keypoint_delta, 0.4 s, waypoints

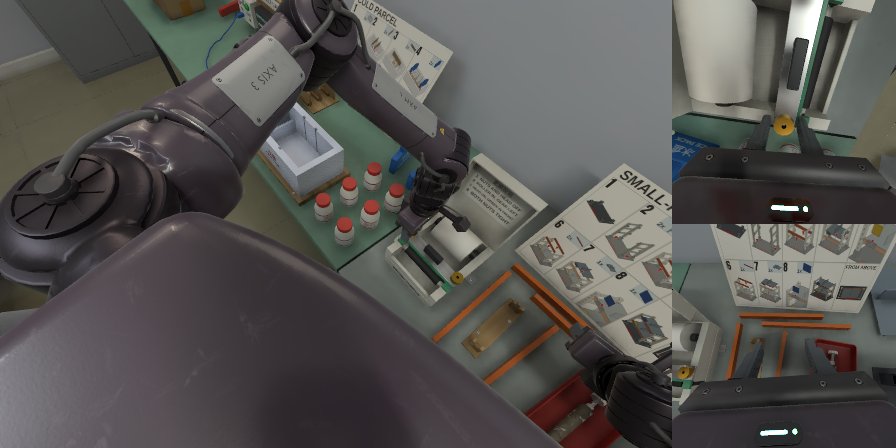R 455 570 76, 46 76 45, 70 0 -72, 59. L 188 676 357, 0 100 0, -75 0 -66, 38. Base. Camera 767, 0 87 49, 100 0 0

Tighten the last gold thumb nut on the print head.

R500500500 L501501499525499483473499517 B500500500
